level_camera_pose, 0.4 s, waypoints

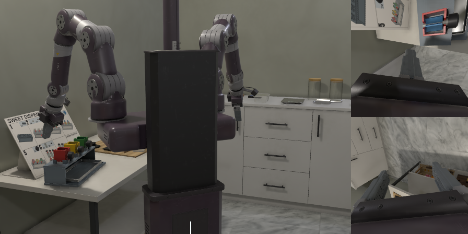R 311 341 1920, 19 85 49, -18 53 -83, 94. L -536 372 1588, -35 90 26, 78 44 -45, 0. Base. Camera 592, 0 19 98, 100 1 0
R578585730519585549482553417094 L366593647465590526578544455000 B500500500

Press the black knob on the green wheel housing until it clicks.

R558589746506580560520558421094 L366595672486590542556542428000
